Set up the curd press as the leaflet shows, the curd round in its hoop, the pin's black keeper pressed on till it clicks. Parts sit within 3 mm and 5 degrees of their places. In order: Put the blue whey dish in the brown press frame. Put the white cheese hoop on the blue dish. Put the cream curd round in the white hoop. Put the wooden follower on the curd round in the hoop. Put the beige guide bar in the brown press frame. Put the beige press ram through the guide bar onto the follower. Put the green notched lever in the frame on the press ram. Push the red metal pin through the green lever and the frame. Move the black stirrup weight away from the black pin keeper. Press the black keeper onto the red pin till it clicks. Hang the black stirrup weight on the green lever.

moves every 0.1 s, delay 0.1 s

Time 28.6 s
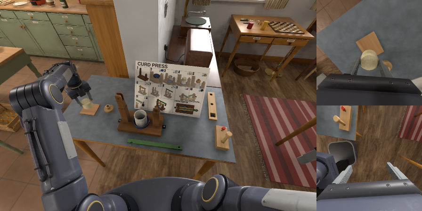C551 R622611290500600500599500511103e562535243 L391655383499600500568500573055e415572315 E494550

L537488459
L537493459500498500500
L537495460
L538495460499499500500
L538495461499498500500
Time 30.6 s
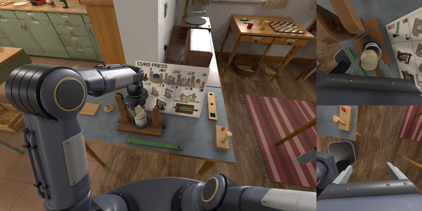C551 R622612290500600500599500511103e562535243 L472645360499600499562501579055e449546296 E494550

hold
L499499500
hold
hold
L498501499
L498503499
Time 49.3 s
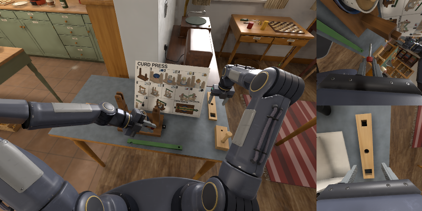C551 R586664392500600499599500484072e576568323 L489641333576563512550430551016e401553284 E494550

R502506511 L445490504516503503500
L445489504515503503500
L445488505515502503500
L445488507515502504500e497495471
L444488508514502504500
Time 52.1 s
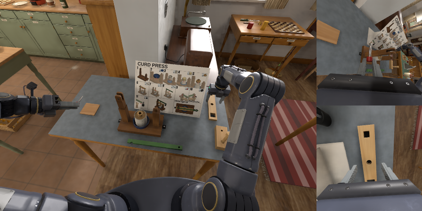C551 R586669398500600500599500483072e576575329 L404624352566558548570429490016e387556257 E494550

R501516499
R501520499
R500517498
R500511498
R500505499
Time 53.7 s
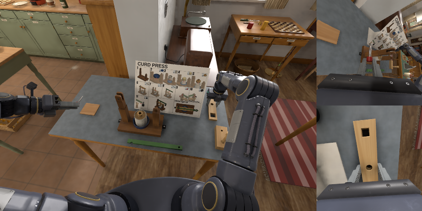C551 R586678398500600499598500483047e576580331 L404624352566558548570429490016e387556257 E494550

hold
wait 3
R500493500
R500484499
R499469497500502500500
R498457492500505500500
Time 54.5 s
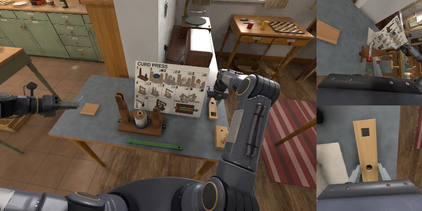C551 R585674398500600499598500482047e576579330 L404624352566558548570429490016e387556257 E494550

R492453481500508500500
R486457469499511500500
R481465459498512500500
R479473451498513500500
R477483447498514500500
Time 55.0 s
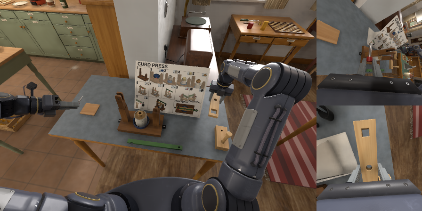C551 R579653384500600499594500465047e573560318 L404624352566558548570429490016e387556257 E494550

R476490447498515500500e497471463
R475495447498516500500
R474496447498516501500
R470495449498516501500
R466493452498517500500
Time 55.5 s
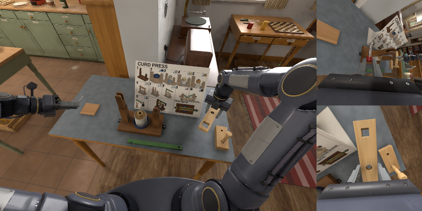C551 R566649357499600496580499440047e571544298 L404624352566558548570429490016e387556257 E494550

R459490458498518499500
R456486467498517499500
R451482476498517500500
R448479484498518500500
R446476494498518500500
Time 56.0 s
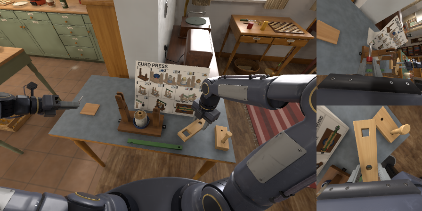C551 R544642339499600494558496418047e568538284 L404624353566558548570429490016e387556257 E494550

R448475503498518499500
R448474510498518499500
R449474514498517499500
R452474518499516500500
R453474520499516500500
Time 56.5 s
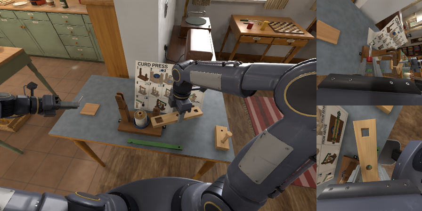C551 R516629343499600491528492404047e559537288 L404624353566558548570429490016e387556257 E494550

R454475521499515499500
R454476522499514499500
R453477523499514499500
R453479523499513499500
R452484523499512499500
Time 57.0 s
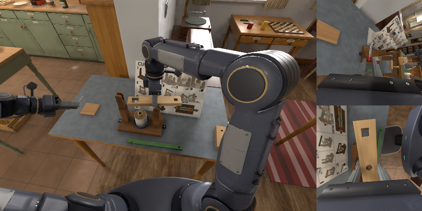C551 R491616354498599489501489401047e542541299 L404624352566558548570429490016e387556257 E494550

R455490522499511500500
R464498517500508500500
R478505511501505500500
R489505505500503500500
hold
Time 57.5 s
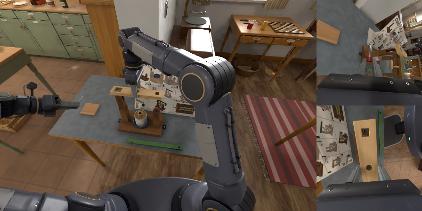C551 R472615363498599488486488402047e524550309 L404624352566558548570429490016e388556257 E494550

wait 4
R502499499
hold
hold
hold
R502500498
R502501498501500500500
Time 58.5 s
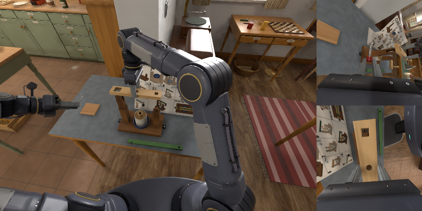C551 R472615363498599488486487402047e523551310 L404624352566558548570429490016e388556257 E494550

R502502498
R502504498
R502504497
R501502497
R501500497
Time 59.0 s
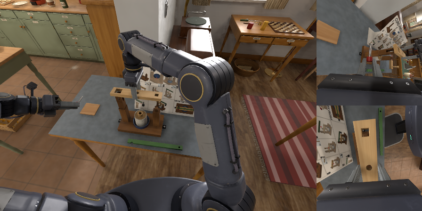C551 R472617363498599488486488402047e523551309 L404624352566558548570429490016e388556257 E494550

R501501497
R501503498502500500500
R501505498503500500500
R501507498505500500500
R501511499506500499500
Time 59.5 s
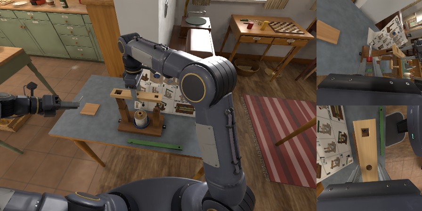C551 R472618362497600491485491402047e524549308 L404624352566558548570429490016e388556257 E494550

R502516499506499498500
R502519499505499499500
R502522499
R502524499501500500500
R502520499
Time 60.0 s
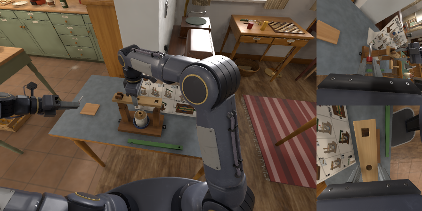C551 R472628362499600500485500401047e524548306 L404624352566558548570429490016e388556257 E494550

R502513499
R502506499
hold
hold
hold
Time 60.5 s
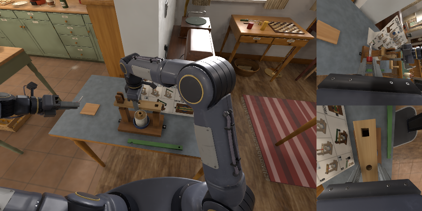C551 R472634362499600501485500401047e523549307 L404624352566558548570429490016e388556257 E494550

R502500499
R501501500500500499500
R501504500
R501506499
R501510499
R501512499
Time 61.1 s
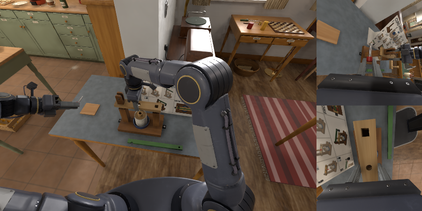C551 R472636362500600500485500401047e522550307 L404624352566558548570429490016e388556257 E494550

R502511499
R501507499
R501503499
hold
hold
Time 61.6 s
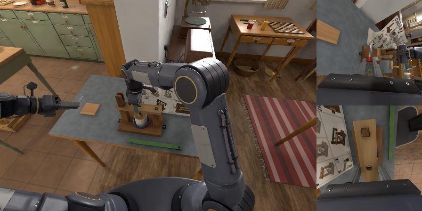C551 R472641363499600500485500401047e521551309 L404624352566558548570429490016e388556257 E494550

E498499
E485497
E460492
E428485
E396478
E369472
E351469
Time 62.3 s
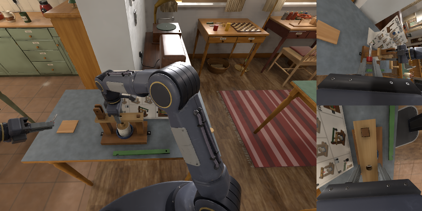C548 R442642352499600500509500400047e502552311 L379625326552558562570429507016e385557229 E480548

E343468
R502500500 E345468
E359471
E382475
E413482
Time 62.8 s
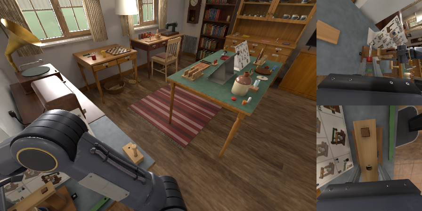C539 R374645275499600500577500437047e445555289 L348628211492558581544429555016e421560148 E435538

E448489
hold
hold
hold
hold
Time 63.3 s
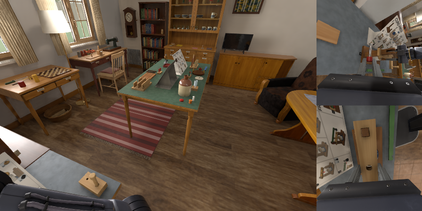C535 R367646235499600499593500463047e430556270 L361630166468558575525429566016e450561128 E417534

hold
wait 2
E509500
E525500
E548500
E572500
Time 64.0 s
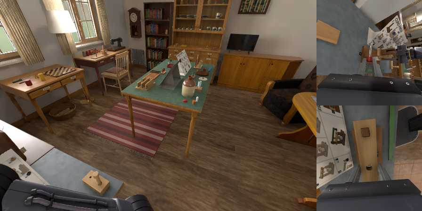C535 R367646241499600499591500458047e432556273 L358630174472558576529429565016e445561131 E420534

E596500
E618500
E637500
E655500
E668500
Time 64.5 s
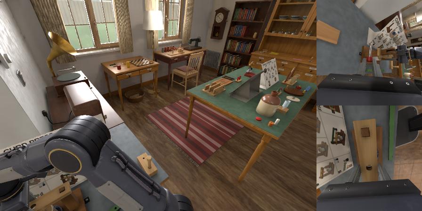C535 R393646309499600500555500416047e465556302 L349629257517558579559429539016e400561174 E452534

E679500
E685500
E688500
E687500
E682500
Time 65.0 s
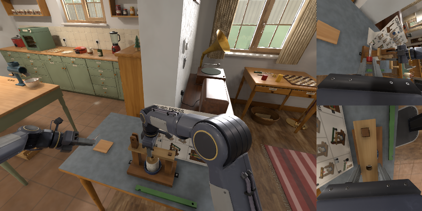C535 R502646362499600501463500407047e538556299 L434629368575558532566429475016e396561279 E507534

E673500
E662500
E647500
E629500
E608500
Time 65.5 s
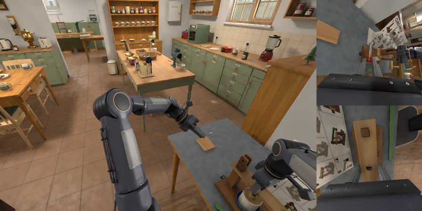C535 R602646312500600501405500469047e576556244 L563629368572558462522429433016e470561340 E558534

E585500
E560500
E534500
hold
hold
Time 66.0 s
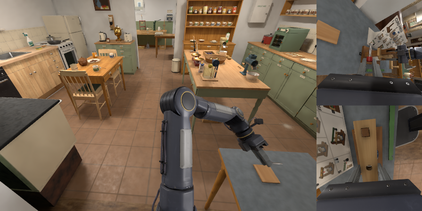C535 R625646267500600501400500507047e575556214 L610629334553558438496429429016e513561343 E580534

hold
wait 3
E499500
E487502
E465506
E435511
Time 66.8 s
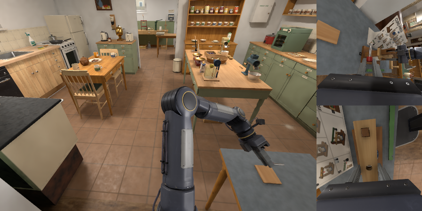C535 R625646269500600501400500506047e575556215 L608629335554558439497429429016e512561343 E579535

E404516
E377520
E355524
E340526
E332528
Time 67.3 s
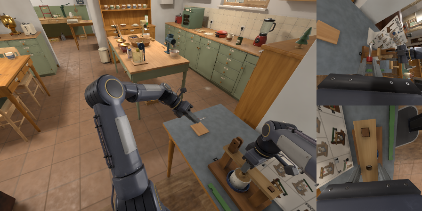C541 R584644332500600501413500451047e572554260 L535628379578558478535429439016e449559333 E546540

E332527
E342526
E358523
E381520
E410515
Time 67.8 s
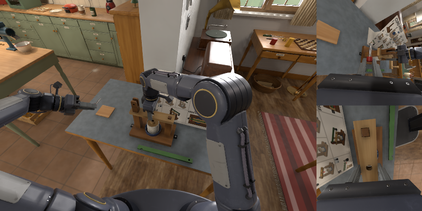C549 R480642363499600501479500402047e526552307 L412625358569558544569429486016e389556263 E498548

E443509
hold
hold
hold
hold
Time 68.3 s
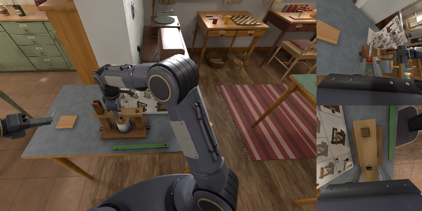C551 R448641355499600500505500400047e506551312 L383624332555558560571429504016e385556235 E483550

hold
hold
R502500500500500500514
R502500500500500500512
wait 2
R501499499
R500495499
R501489499500500500491e503499501
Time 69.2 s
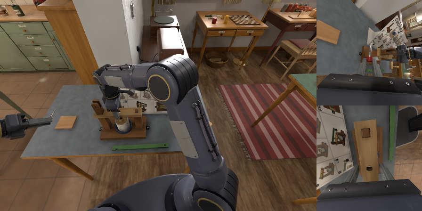C551 R448641355499600500505500400059e506551312 L383624332555558560571429504016e385556235 E483550

R505479499e508495498
R513470498500500499500e514490494
R528470497
R545479495500499500500
R557489495500499500500
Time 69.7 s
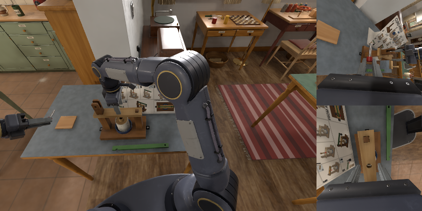C551 R453630354500600500505500400050e513547309 L383624332555558560570429504016e385556235 E483550

R560494494500499500500
R559497494500499500500
R559499494500498500500
R560501494
R559502494
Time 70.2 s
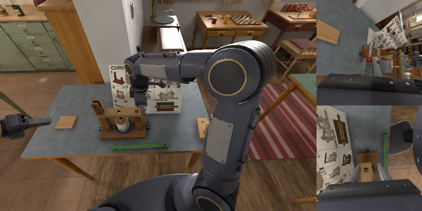C551 R483627352499600501507501400050e535538302 L383624332555558560571429504016e385556235 E483550

R559502494500499500500
R559503494500498500500
R558504494499498499500
R558505495
R558506495500499499500
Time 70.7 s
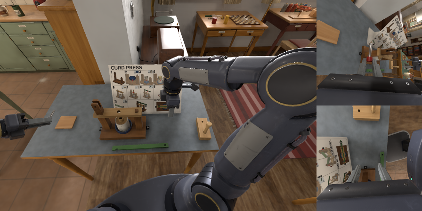C551 R513629350499600500510500401050e554536292 L383624332555558560571429504016e385556235 E483550

R558506494500498500500
R558508494
R558510494500499500500
R557514494500499499500
R554517495500499499500
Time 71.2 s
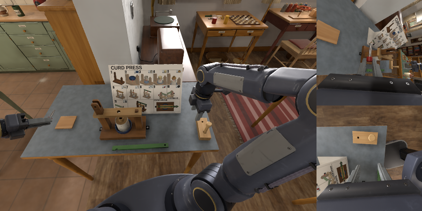C551 R544633347499600500512500401050e565536282 L383624332555558560571429504016e384556235 E483550

R542519496
R527519497
R513513498
hold
R501500499
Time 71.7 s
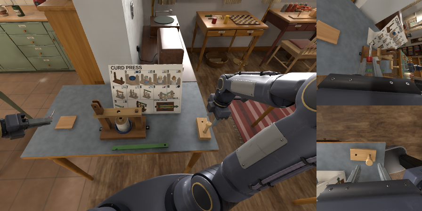C551 R562642346500600500513500401050e565536283 L383624332555559560571429504016e384556235 E483550

hold
hold
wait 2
R499500500
hold
hold
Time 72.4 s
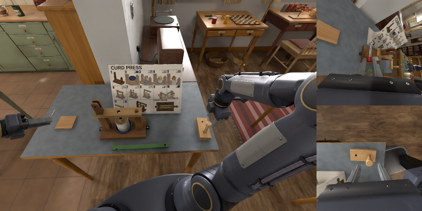C551 R562643346500600500513500401050e565536284 L383624332555558560571429504016e384556235 E483550

hold
R501503499
R501506498
R501512498500499500500
R501517498
R500519499
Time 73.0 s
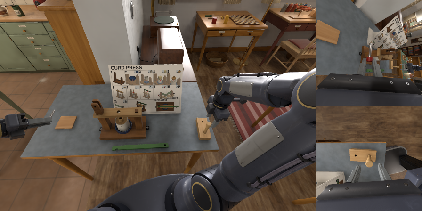C551 R562645346500600500514500401050e564537286 L383624332555558560571429504016e384556235 E483550

R500517499
R501513499
R501508499
hold
hold
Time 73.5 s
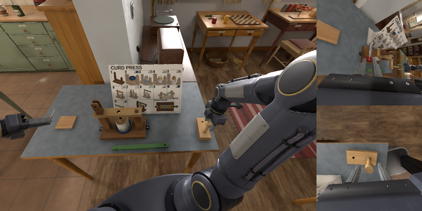C551 R562653346500600500514500401050e562537292 L383624332555558560571429504016e385556235 E483550

hold
R500500499500500500460
R500500499500500500460
R501500499500500500460
R501499500
R501499500500500500460
R500499499500500500470
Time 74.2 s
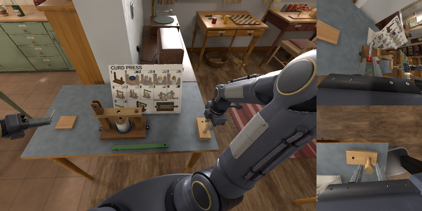C551 R562653346500600500514500401030e562538292 L383624332555558560571429504016e385556235 E483550

hold
hold
hold
hold
R501494500
R501486500
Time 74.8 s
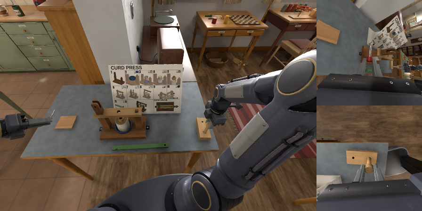C551 R562653346500600500514500401024e562537292 L383624332555558560571429504016e385556235 E483550

R499475499
R495466498
R481463498
R466463498500501500500
R455468498
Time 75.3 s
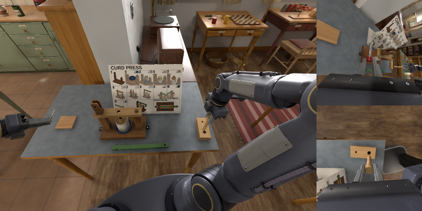C551 R556638346500600500514500401024e566536282 L383624332555558560571429504016e384556235 E483550

R450473498500501501500
R447477497500501501500
R446479496
R446481496500501500500
R445482497499502500500
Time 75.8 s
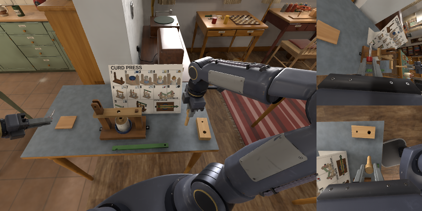C551 R530625344500600500512500401024e566536280 L383624332555558560571429504016e384556235 E483550

R445483497
R445483497500501501500
R445483497501501501500
R446484497
R446485498500501500500
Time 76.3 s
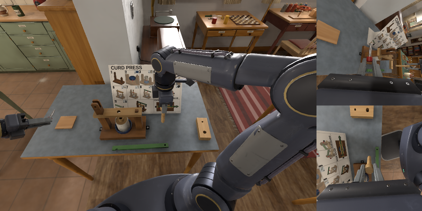C551 R500616343500600500510500400024e556535289 L383624332555558560571429504016e385556235 E483550

R445486500500502500500
R444487501
R444488503500501501500
R445490506500501501500
R445492510
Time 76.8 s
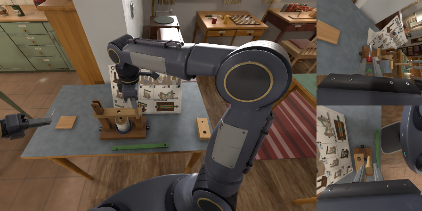C551 R470609343501600500507500400024e536536298 L383624332555558560571429504016e385556235 E483550

R451499517500501501500
R457504523
R472508523501501500500
R486509520
R497506511
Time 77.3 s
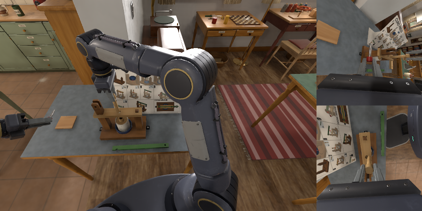C551 R449610353501600500506500400024e514545308 L383624332555558560571429504016e385556235 E483550

R501502504500500501500
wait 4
R502499499
hold
R502499499
R502499499
